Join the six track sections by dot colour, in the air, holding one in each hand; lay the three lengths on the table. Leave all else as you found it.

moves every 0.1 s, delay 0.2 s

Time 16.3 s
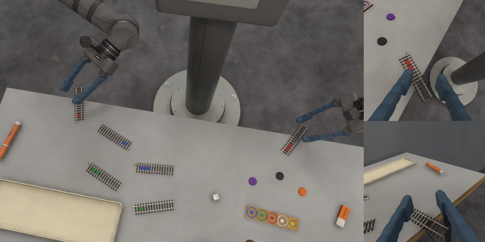C573 R416699331441529425421500562044e387647417 L594702306438577482472500596044e676595363

R501503505504478497500 L507504503497477506500
R502504505506479497500 L506503503497478506500
R502504505508479497500 L506504503496478505500
R501505505509479497500 L506504503496477505500
R501505506511479497500 L505504504496478505500
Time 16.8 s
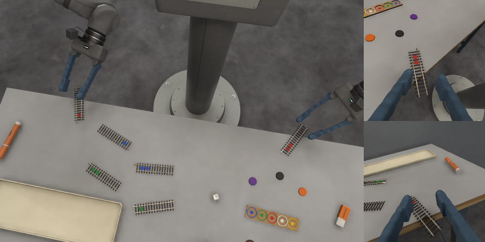C573 R417700333468536412406500534044e376622406 L597703307441570459443500582044e676596373

R501505505512480498500 L504503504496480505500
R501505506515481498500 L503502503497486503500
R501505506516483498500
R501505506518484499500
R501505505518485500500
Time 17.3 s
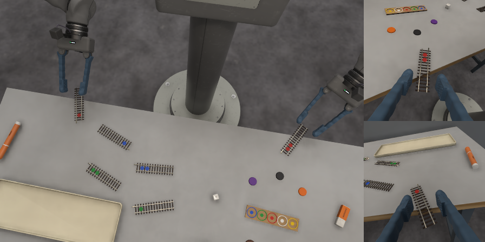C573 R417702335492550414400500509044e374599391 L598704308450564442425500566044e676603384

R501504505518487500500
R500504504516489500500
R501502503512493500500
R500501502507496501500
hold
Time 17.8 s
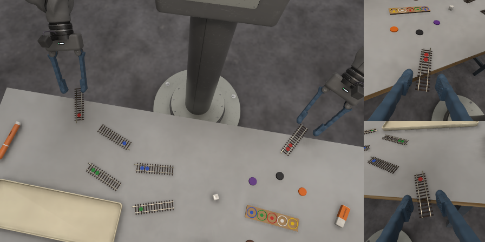C573 R417704337507569428400500490044e379582376 L598704309451564442424500565044e676603384

hold
hold
R501508500 L500507500
R503515500 L499514500
R503521500 L499520500e502513485
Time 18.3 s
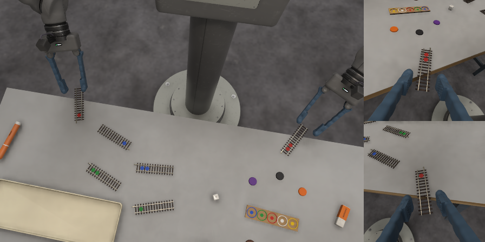C573 R417704337508572431401500488044e379581375 L598704309450564442424500565044e676603384

R502520500 L500520501e502511481
R500515500 L501515501e501506484
hold
hold
R500500500500500500460 L500501500500500500460
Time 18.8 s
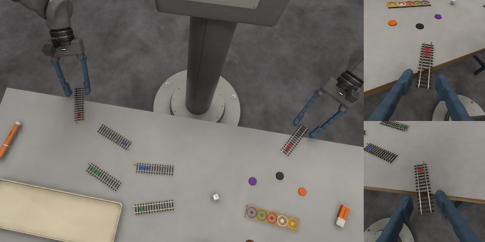C573 R418711337508572431401500488044e376589379 L598711309450564442424500565044e677607379

R500500500500500500460 L500500500500500500460
R500500500500500500460 L500500500500500500460
L500500500500500500463
hold
R500500500500500500471
